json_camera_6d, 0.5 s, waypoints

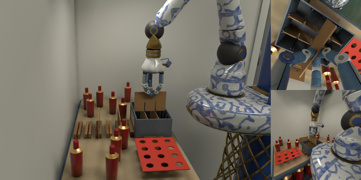R 66 13 954, -3 96 26, 14 27 -95, 0, tips 0 -10 146, 5 4 146, -5 4 146. Base. Camera 485, 4 -95 -31
{"arm": {"position": [0.066, 0.013, 0.954], "rotation": [0.990, -0.008, 0.142, 0.139, 0.266, -0.954], "gripper": 0.000, "thumb": [0.000, -0.010, 0.146], "index": [0.005, 0.004, 0.146], "middle": [-0.005, 0.004, 0.146]}, "base": [0.000, 0.000, 0.000]}

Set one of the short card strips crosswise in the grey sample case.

{"arm": {"position": [0.062, 0.093, 0.977], "rotation": [0.989, -0.001, 0.150, 0.143, 0.304, -0.942], "gripper": 0.008, "thumb": [0.000, 0.006, 0.138], "index": [-0.013, -0.007, 0.132], "middle": [0.013, -0.008, 0.132]}, "base": [0.000, 0.000, 0.000]}
